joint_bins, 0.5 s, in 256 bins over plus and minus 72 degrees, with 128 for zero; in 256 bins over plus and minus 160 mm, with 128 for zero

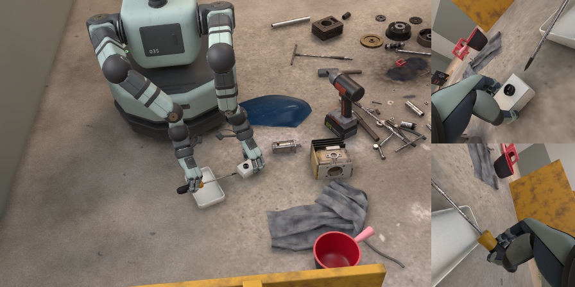R joints 100 -13 41 79 35 28 -29, 552 64 90, 23 -18 -96, 85 51 11, 19, tips 13 13 105, 19 44 106, 3 45 104, -11 45 102. L joints 103 -2 -1 116 23 44 44, 415 273 19, 0 -2 -100, -87 -50 1, 42, tips 12 -12 104, 17 -67 105, 3 -67 105, -10 -67 102. Torso joints 15. Camera 1550 200 1323, -70 -3 -72, 5 99 -9

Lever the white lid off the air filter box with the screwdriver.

124 129 134 128 133 132 124 12 128 128 128 128 128 128 128 128 128 128 128 128 128 128 128 128 128 128 128 86 128 128 128 128 128 128 128 128 128 128 128 128 127
